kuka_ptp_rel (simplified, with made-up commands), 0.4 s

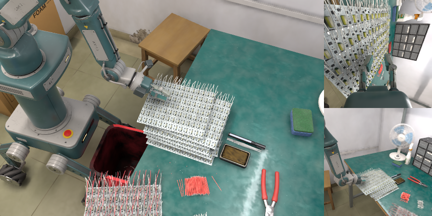R joints 0 42 126 -1 -54 91, 584 2 77, 91 1 -41, 41 -1 91, 27. Base. Camera 799 -645 975, -19 54 -82, 95 30 -3

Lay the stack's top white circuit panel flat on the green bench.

PTP_REL {A1 0.26, A2 3.12, A3 10.60, A4 -0.17, A5 -24.91, A6 -0.21}
GRIP(27.6)
